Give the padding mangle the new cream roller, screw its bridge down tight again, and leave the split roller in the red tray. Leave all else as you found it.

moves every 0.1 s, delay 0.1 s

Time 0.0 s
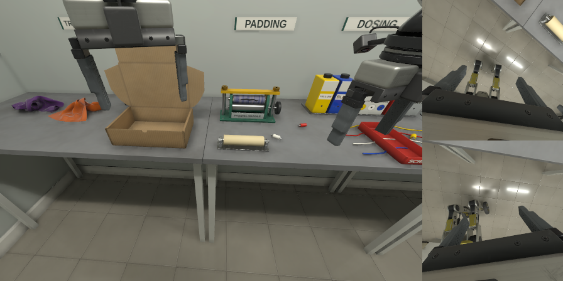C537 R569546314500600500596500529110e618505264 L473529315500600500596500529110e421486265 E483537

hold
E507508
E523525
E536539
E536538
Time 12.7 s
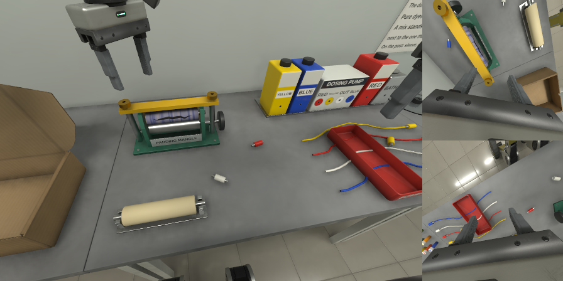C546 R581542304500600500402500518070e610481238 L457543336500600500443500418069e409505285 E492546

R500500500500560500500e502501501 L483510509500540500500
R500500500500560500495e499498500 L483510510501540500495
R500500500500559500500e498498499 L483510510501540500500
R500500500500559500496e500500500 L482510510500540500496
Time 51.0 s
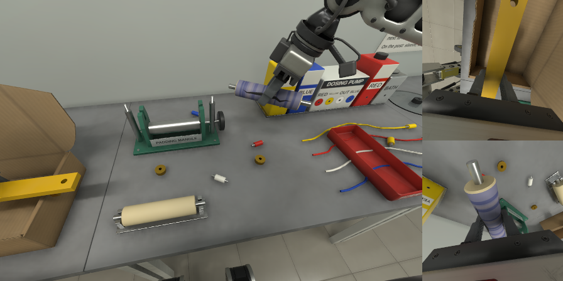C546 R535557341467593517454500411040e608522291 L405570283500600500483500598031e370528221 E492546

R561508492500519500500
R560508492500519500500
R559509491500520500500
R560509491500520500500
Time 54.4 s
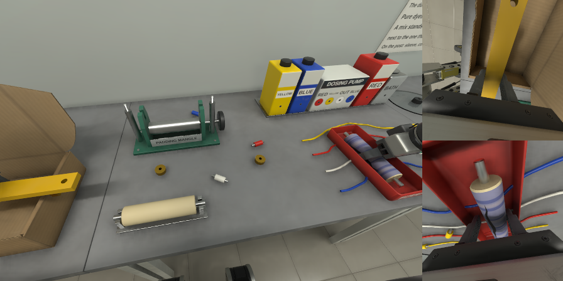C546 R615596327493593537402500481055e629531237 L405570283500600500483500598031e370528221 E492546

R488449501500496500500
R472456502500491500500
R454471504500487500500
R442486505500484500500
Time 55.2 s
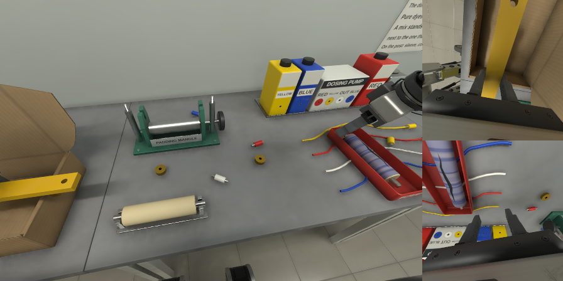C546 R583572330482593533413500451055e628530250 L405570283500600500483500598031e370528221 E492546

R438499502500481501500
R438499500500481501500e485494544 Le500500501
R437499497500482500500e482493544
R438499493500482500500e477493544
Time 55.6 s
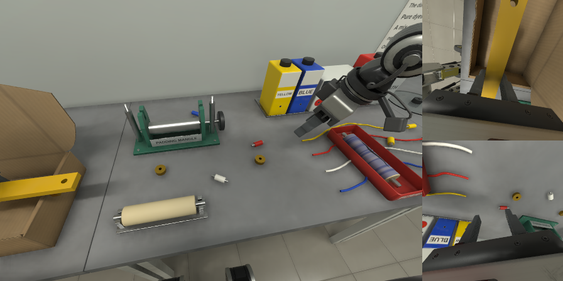C546 R555572331473593526430500429055e623528268 L405570283500600500483500598031e370528221 E492546

R439500488500481500503
R441500484500481501500
R441501480500481501500
R443502476500482501500
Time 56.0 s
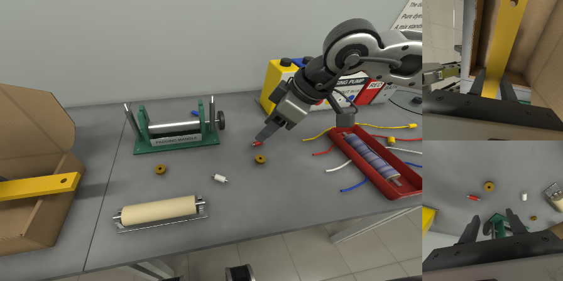C546 R529572326468593518452500412058e612526287 L405570283500600500483500598031e370528221 E492546

R445502472500482500505e464494533
R447503468500483500500
R448503466500483501503
R451503463500483501500
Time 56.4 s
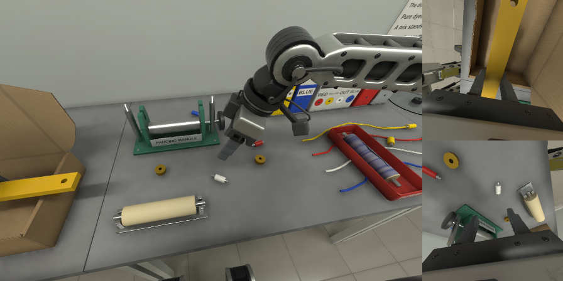C546 R504573314464593508477500403063e596524301 L405570283500600500483500598031e370528221 E492546

R453503461500484501503
R453503459500484500500
R455503460500484500500e447497515
R462503466500487501500e454498509
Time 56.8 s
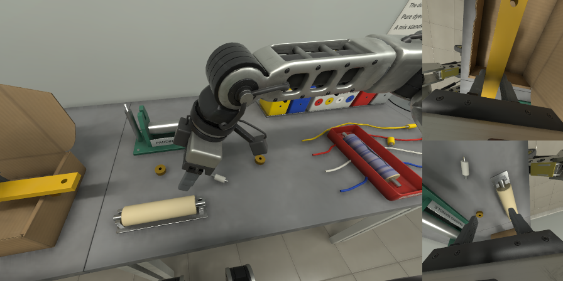C546 R483574297463593499502500400069e574524311 L405570283500600500483500598031e370528221 E492546

R472502474500490501500e466500505
R485501486e481500502
R495500496500498500500
hold
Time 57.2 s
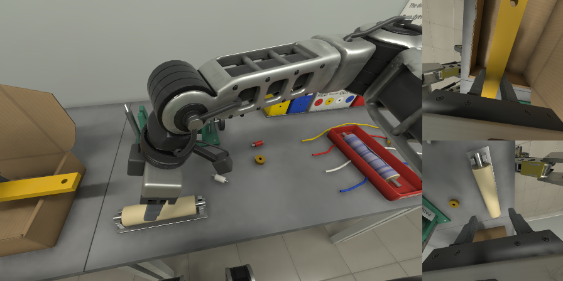C546 R471576285463593494517500401069e559524314 L405571283500600500483500598031e370528221 E492546

hold
R501512501
R501525501
R501535500
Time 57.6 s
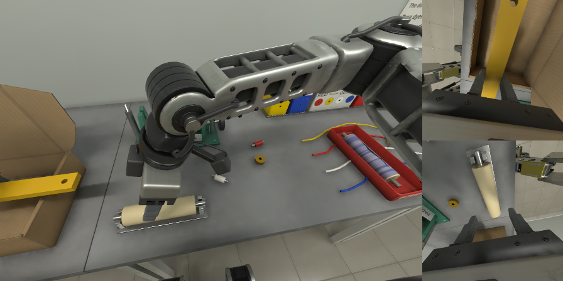C546 R471577286463593494518500402069e559525314 L405571283500600500483500598031e370528221 E492546

R500538500
R500532500
R500523500
R500513500
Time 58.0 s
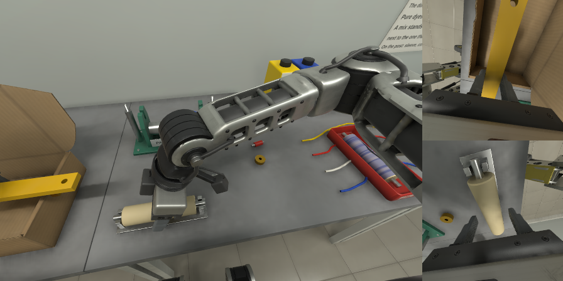C546 R471592286463593493518500402069e558533314 L405571283500600500483500598031e370528221 E492546

hold
hold
R500499500500500500460
R500499500500500500460
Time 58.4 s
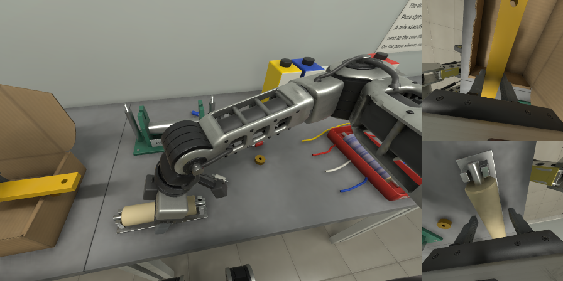C546 R471596286463593494518500402069e558535314 L405571283500600500483500598031e370528221 E492546

R500500500500500500476
R500500500
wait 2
R500488500
R500474502
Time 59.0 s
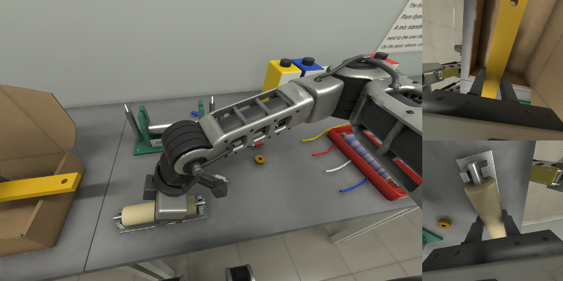C546 R471595286463593493518500402039e558535314 L405571283500600500483500598031e370528221 E492546

R500463513
R500458525
R500459537
R499464544
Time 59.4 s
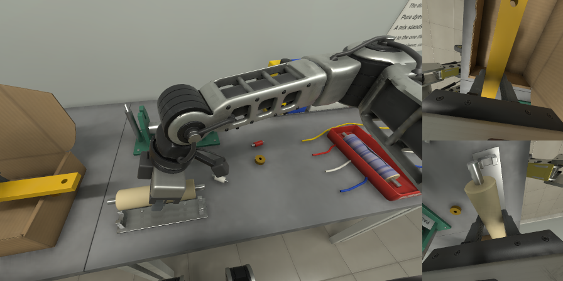C546 R471582291464593493517500402039e560528314 L405571283500600500483500598031e370528221 E492546

R499467547
R499468547
R499471549
R499475550
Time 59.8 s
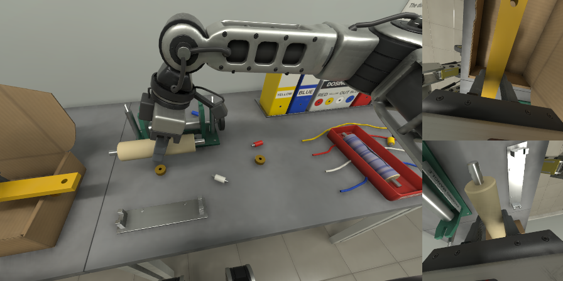C546 R470567311464593493518500402039e562523314 L405571283500600500483500598031e370528221 E492546

R500481552
R500487555
R499494555
R499500551
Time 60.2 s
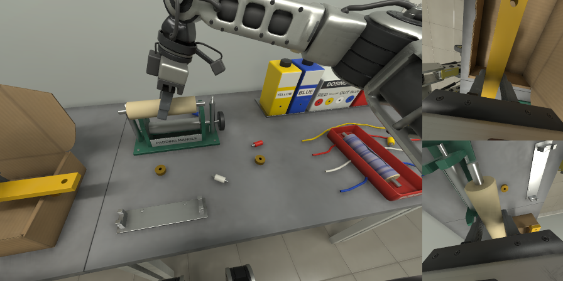C546 R470559334464593493518499402039e557521314 L405570283500600500483500598031e370528221 E492546

R500511535
R500520516
R500515505
R500505501
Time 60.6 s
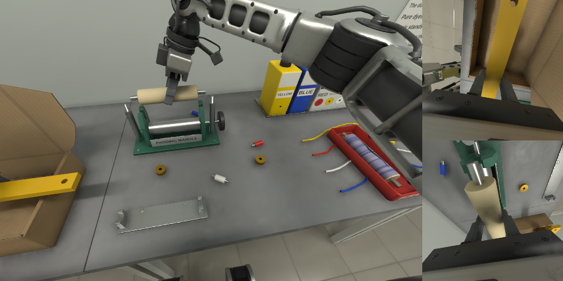C546 R470563349463593493518500402039e550524314 L405571283500600500483500598031e370528221 E492546

hold
hold
R500506499
R500513499500500501500
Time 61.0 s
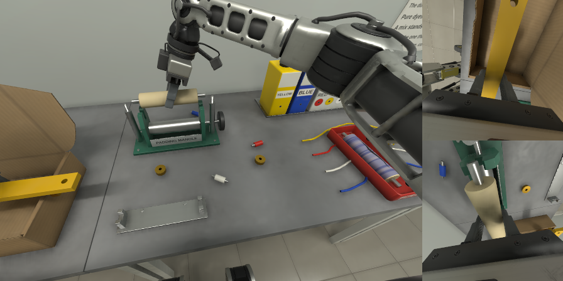C546 R470565349463593493518500402039e550524314 L405571283500600500483500598031e370528221 E492546

R500517499
R500516500
R500516499
R500517499
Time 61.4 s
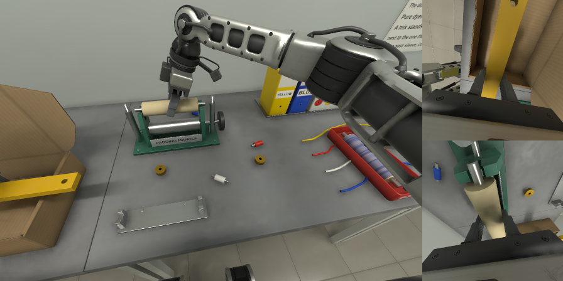C546 R469573349463593493518500402039e551528314 L405571283500600500483500598031e370528221 E492546

R500517500
R501517500500500500521
R500509500
hold
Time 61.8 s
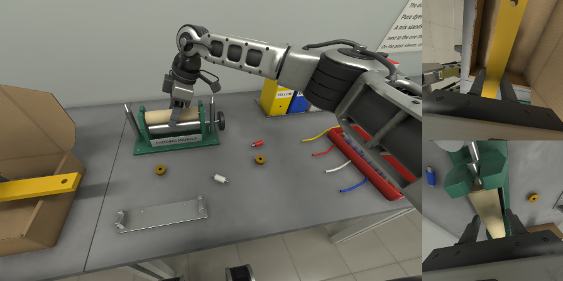C546 R469580349463592493518500402060e551532314 L405571283500600500483500598031e370528221 E492546

hold
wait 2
R501487500
R501472500 L503498501
R502456499500499499500 L516495506
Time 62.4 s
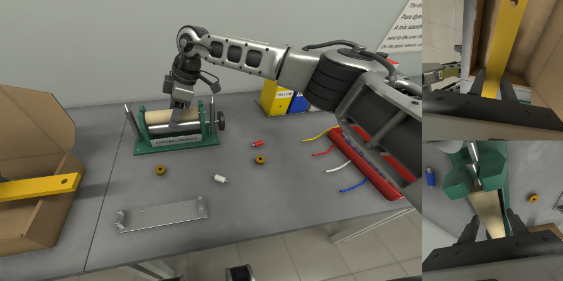C546 R469578349463593493518500402060e551531314 L405571283500600500483500598031e370528221 E492546

R506449497500495499500 L531491512
R521455491501483497500 L544487517e506476545
R539469484502470494500e517480498 L553485519e512469553
R551484480504461493500 L557483521e518468556
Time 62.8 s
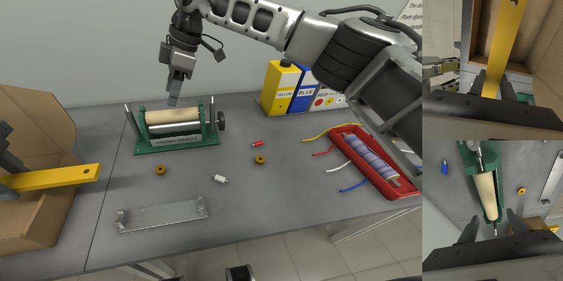C546 R474559347466593490529500404060e552522314 L417567287500600500483500598031e371522233 E492546

R556496479505457492497 L557484521e525470556
R557503479506456493500 L557484522
R557504479507456494500 L557484522
R557504480508456495500e542498490 L556485525
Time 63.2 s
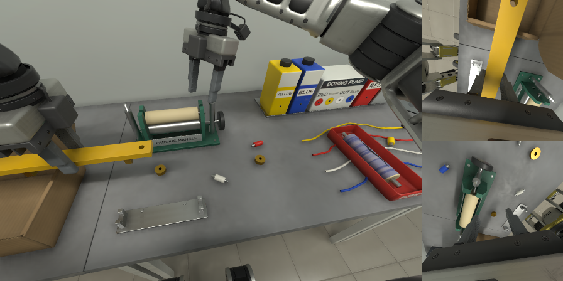C546 R496555338485597483578501438057e565518313 L441561297500600500483500598031e381509257 E492546

R556503481508456496500e547493484 L552485531
R556503481509456498500e549496480 L544487540
R554503481509457499500e551504476 L535489549
R546503484507462500500e544507476 L523492556
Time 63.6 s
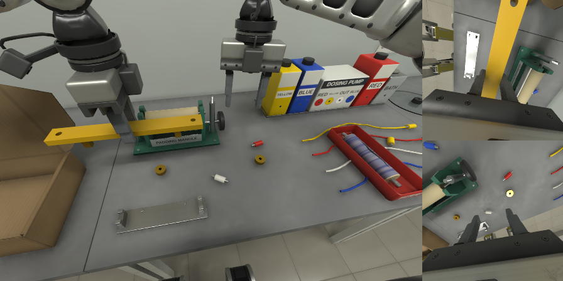C546 R520556330499600491600501499057e585517306 L463555310500600500482500598031e400502277 E492546

R536503487505469501500 L512494561
R520502492503482501500 L504496564
R507501497 L501499561
L499511546
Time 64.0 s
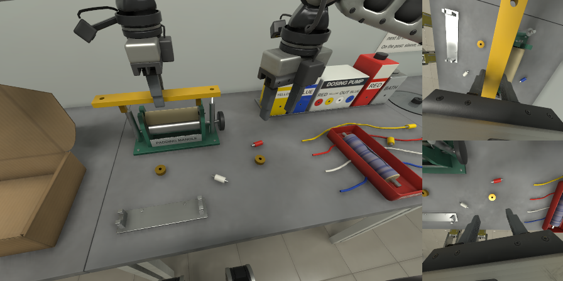C546 R536557325500600500591500542057e600520297 L471553335500600499483501598031e417503288 E492546

L498523529
R500500500500500500500 L498524514e507511506
R500500500 L498519505500500500500e501507502
L498509501e499503501
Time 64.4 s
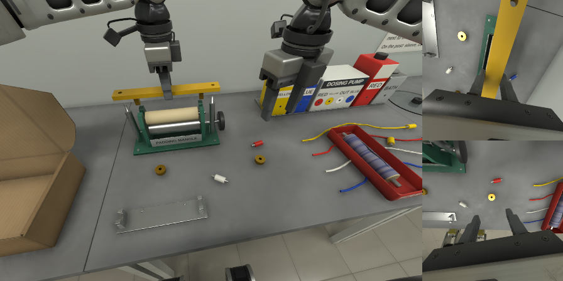C546 R536557325500600500591500543057e601520297 L471560349500600500483500598031e426509293 E492546

L498503500
hold
hold
L500502500
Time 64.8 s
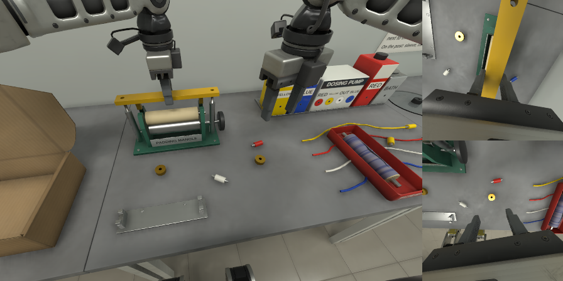C546 R536557325500600500591500542057e601520297 L471563349500600500483501598031e425510293 E492546

L499505500
L499508500
L500507500
hold
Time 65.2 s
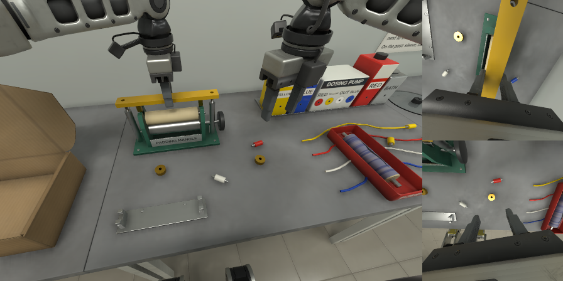C546 R536557325500600500591500542057e601520297 L470566349500600499483501598031e425511293 E492546

L500500500
hold
hold
L500507500
L500514500500500500524
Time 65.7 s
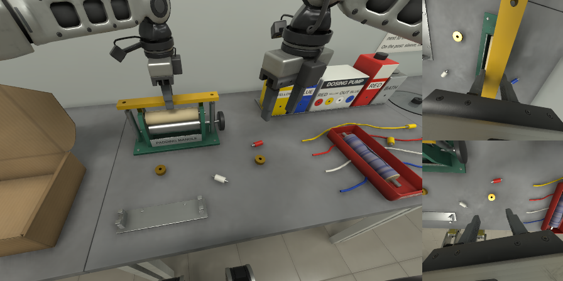C546 R536557325500600500591500542057e601520297 L470567349500600499483501598031e425512294 E492546

L500511500
hold
hold
hold
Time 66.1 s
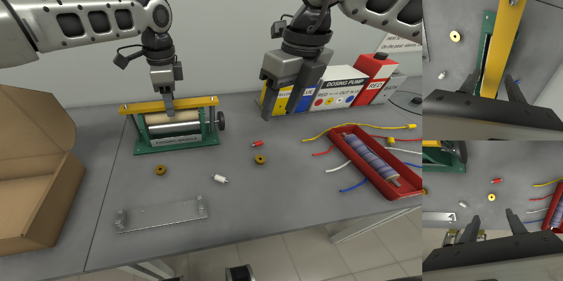C546 R536557325500600500591500542057e601520297 L470571349500600500483501598055e424514294 E492546

hold
R500506500 L500486500
R499513500 L499471497
R499520500 L497467481
R499524500 L493474462e471478483
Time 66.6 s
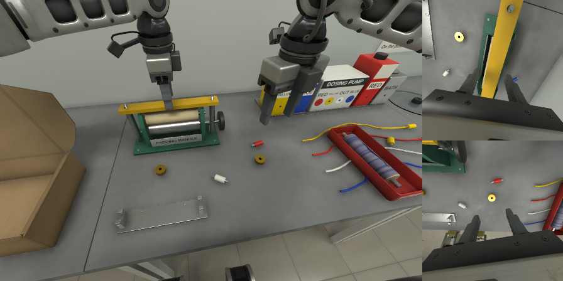C546 R536561325500600500591500542057e601521297 L470563348500600500483501598055e424511293 E492546

R499528499 L489486448
R499530500 L488500442
R499532500 L490520445500500500500
R499532500 L492537455
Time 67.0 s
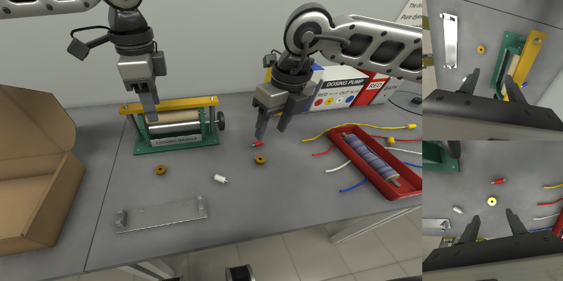C546 R535573325500600500591500543057e602526297 L466559326500600501483499598055e409505285 E492546

R499530500 L494551472e484517495
R499526500 L497557487
R499521500 L500551495
R500515500 L500539499
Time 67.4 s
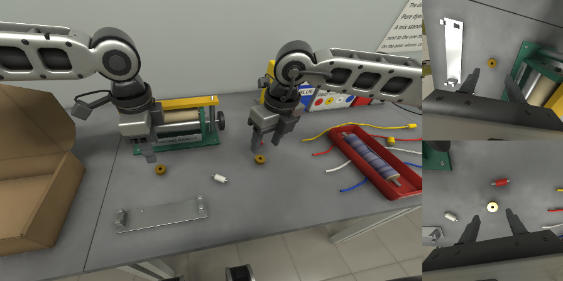C546 R535585325500600500591500542057e602531297 L464580315500600500482500598055e401511282 E492546

R500508500 L500521500
L500507500
R500500500
hold
R500502500500500500492e498498501 L500502500500500500493
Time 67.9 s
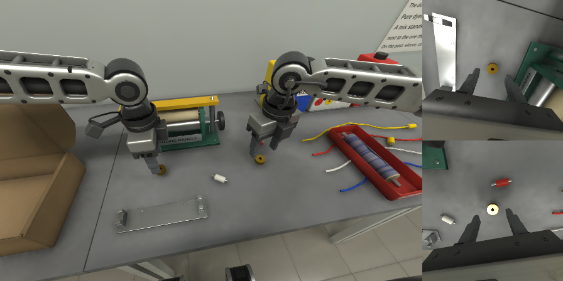C546 R535588325500600500591500542057e602533297 L464588316500600500483500598055e401517284 E492546

R500511500e498501501 L500512500
R500522501e500505500 L500523500
R500526501e499510500 L500526500
R500522500 L500522500
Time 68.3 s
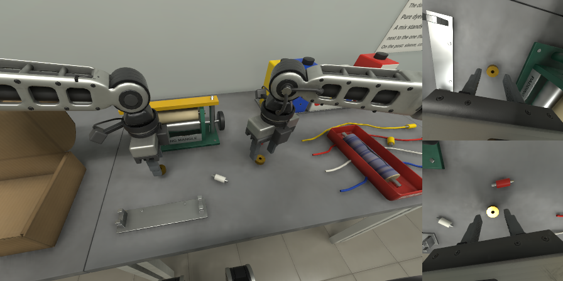C546 R535593325500600500591500542049e602534297 L464593315500600500483500598048e402519284 E492546

R500513499 L500513500
hold
R500500500
R500500500500500500465 L500500500500500500465
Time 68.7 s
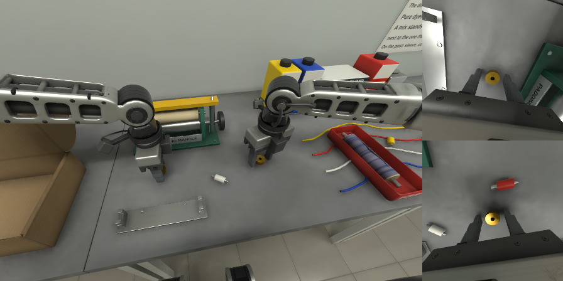C546 R535600325500600500591500542049e601537297 L464600315500600500483500598048e402522285 E492546

hold
hold
hold
hold
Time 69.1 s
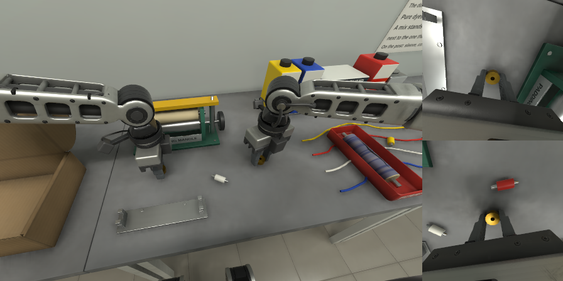C546 R535600325500600500591500542029e601537297 L464600315500600500483500598029e402523285 E492546

hold
R500485500 L500486500
R500468501 L500471500
R497453503 L499456501e498477494
R493445506 L497448503e498472492
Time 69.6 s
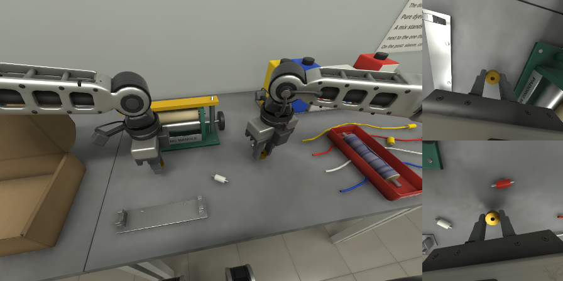C546 R535591325500600500591500542029e602534297 L464592315500600500483500598029e402520284 E492546

R484443514 L494443508
R475447521 L490444514500499500500
R467455527500497500500 L483451522500494500500
R463462531500494500500 L477458530500489500500
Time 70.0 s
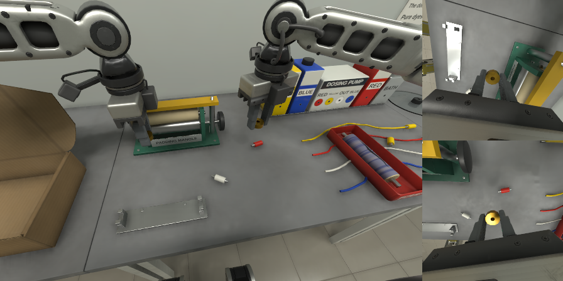C546 R527567332500600500590500543029e594525303 L461568320500600500481500598029e400509281 E492546

R458474535500488500500 L470472538500481500500
R456485538501482500500 L467486542500474500500
R458495537501480500500 L468497540500472501500e509499506
R464501532501481500500 L474502534500476501500
